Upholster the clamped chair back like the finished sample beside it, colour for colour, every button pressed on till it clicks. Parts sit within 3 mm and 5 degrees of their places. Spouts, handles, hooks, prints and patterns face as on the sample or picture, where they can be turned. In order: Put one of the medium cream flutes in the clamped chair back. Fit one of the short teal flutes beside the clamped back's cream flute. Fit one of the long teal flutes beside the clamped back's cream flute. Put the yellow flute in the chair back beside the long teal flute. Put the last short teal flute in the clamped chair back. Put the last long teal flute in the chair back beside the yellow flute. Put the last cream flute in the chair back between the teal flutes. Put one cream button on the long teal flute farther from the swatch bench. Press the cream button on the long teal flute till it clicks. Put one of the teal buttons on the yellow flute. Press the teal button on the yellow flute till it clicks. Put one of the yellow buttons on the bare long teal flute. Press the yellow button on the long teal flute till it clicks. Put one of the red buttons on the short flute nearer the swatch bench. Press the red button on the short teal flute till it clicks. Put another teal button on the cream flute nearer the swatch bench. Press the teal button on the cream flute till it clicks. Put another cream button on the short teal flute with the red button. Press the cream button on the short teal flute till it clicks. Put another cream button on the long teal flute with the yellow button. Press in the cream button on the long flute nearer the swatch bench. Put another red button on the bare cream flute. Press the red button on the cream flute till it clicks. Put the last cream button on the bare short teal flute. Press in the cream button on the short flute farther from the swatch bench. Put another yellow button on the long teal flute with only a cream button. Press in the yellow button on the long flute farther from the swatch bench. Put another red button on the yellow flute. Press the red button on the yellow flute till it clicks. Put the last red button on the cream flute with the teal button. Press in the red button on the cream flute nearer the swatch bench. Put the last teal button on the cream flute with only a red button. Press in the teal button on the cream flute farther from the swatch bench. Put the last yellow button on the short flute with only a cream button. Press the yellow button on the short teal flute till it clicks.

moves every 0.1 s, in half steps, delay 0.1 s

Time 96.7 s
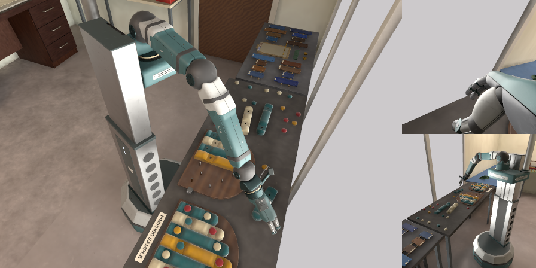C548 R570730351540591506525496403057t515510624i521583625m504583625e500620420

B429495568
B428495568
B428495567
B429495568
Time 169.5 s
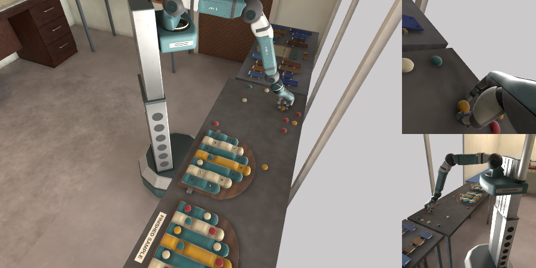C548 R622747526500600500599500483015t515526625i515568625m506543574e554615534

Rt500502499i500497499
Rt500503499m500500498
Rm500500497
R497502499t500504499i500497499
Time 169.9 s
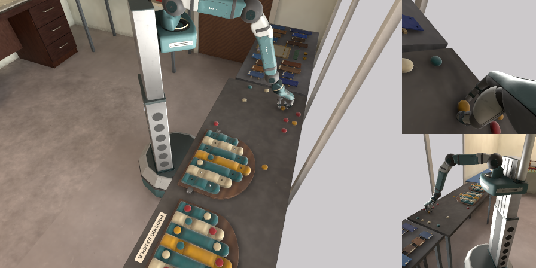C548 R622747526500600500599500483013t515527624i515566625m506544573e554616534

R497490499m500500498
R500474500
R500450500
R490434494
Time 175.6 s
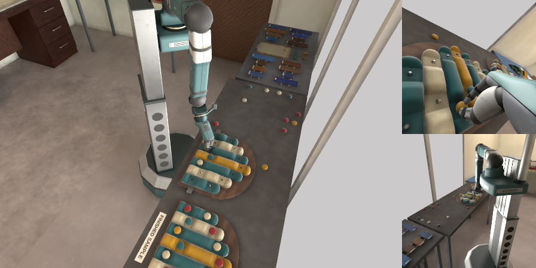C548 R510738443500600500533500405002t514535624i516560625m506543574e497598469

R501472502t501482500i500512499
R502456512500498500500t500495500i500499500
R511462547500492500500t500502500i500494500
R521476585500486500500t500505500i500494500
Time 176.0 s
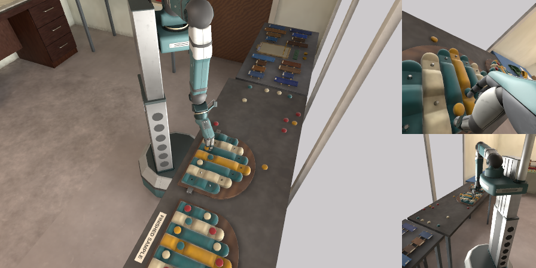C548 R510733445500600500533500406030t515516624i515579625m506543574e497592470

R529486610500480500500
R531494623500476500500
R535502625500474500500
R536510623502472499500
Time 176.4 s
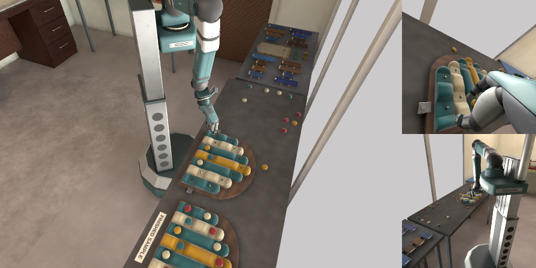C548 R515729466499600500546500411023t515520624i515573625m506543574e507590475

R534528607502472499500
R527546588502476499500
R518548552500484500500
R509540520
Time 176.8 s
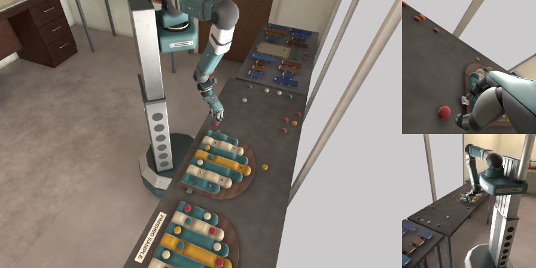C548 R522735489500600500563500422023t515520624i515573625m506543574e522601482

R503524505
hold
hold
hold
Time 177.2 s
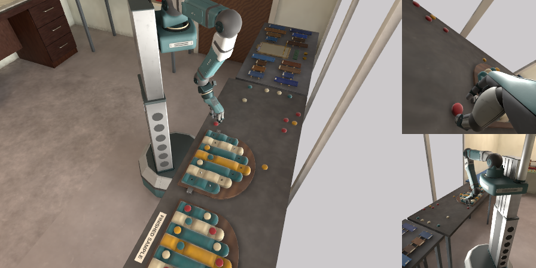C548 R522741492500600500565500424023t515521624i515573625m506543574e525607483

hold
hold
R502518499500500500500
R503534501t500503500i500495500
R501532502
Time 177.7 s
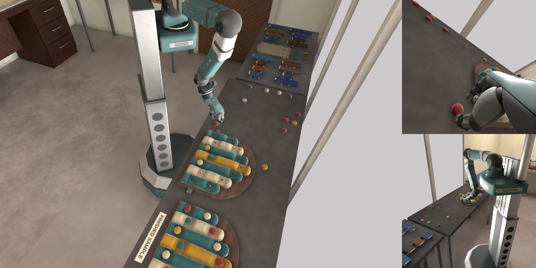C548 R523742492500600500565500424023t515521624i515573625m506543574e525609483

R500520500i500495500
R500512500t500503500i500495500
Rt500503500i500495500
Rt499503500i500495500
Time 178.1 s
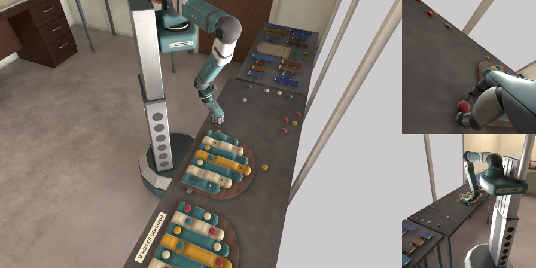C548 R523747492500600500565500424017t516523624i515567625m506543574e525614483

Rt499503500i500494500
Rt500504500i501494500
Rt501501500i501496499m500500499
R497504502m500500498
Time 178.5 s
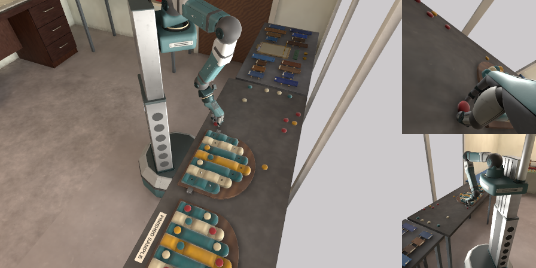C548 R523747491500600500565499424013t515526624i515566626m506543574e525614483

R497492502m500500497
R498474504t500504499i500495499
R500450500m500500498
R497432490500502500500
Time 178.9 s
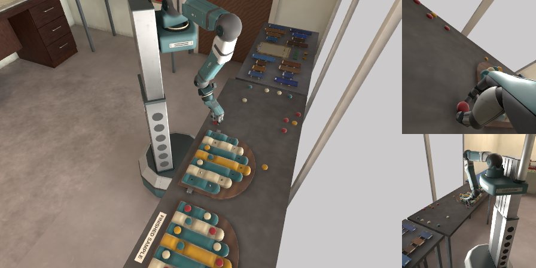C548 R523743492500600500565500424013t516526624i515563625m506544571e525611483

R491436452500514500500
R486454411500524500500t500503500
R481480391500526500500
R481502394500522500500
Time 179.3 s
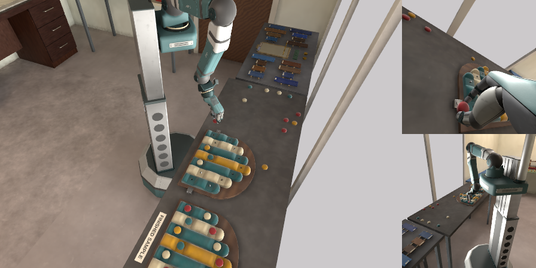C548 R521731479500600500556500417013t516526624i515563626m507544571e518595480

R486520427500514500500
R494528465500506500500
R497518486
hold
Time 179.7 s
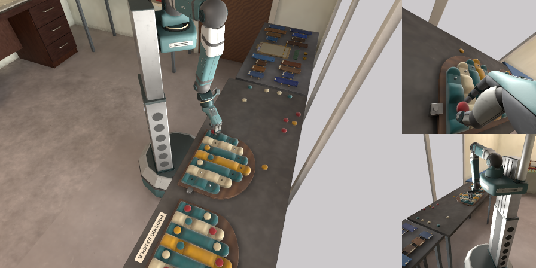C548 R519735466500600500548500412013t515526625i515563626m507544571e510595475

R498502501500500500500
R498502501
hold
R502504499
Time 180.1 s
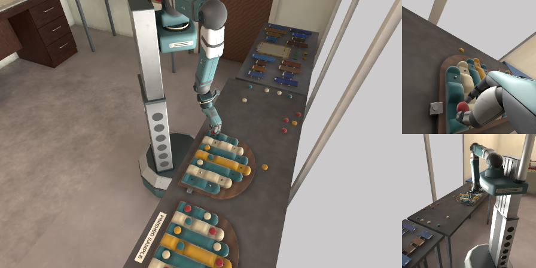C548 R519736465500600500548500412013t515526625i515563626m507544571e509596475

R503510498t500503499i500498499
R502516499t500501500i500499500
R500516500t500499500i500501500
Rt500496500i500503500
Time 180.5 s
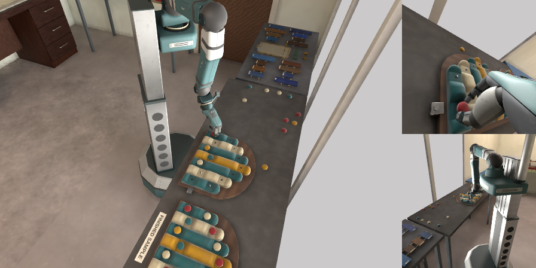C548 R519738465500600500548500412013t515525625i515564626m507544571e510598474

R500498500t500499500i500501500
R499492503t500497500i500502500
R498488504t500507500i501495500m500500504
R498490504
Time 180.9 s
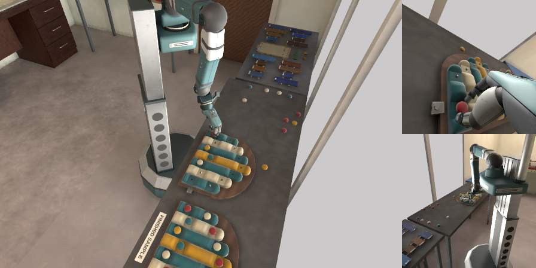C548 R519738466500600500548500412017t515523625i515566626m507544571e510598474

R498494501i500494500
Rt500506500
R500498500t500505500
Rt500503499i501496499m500500499
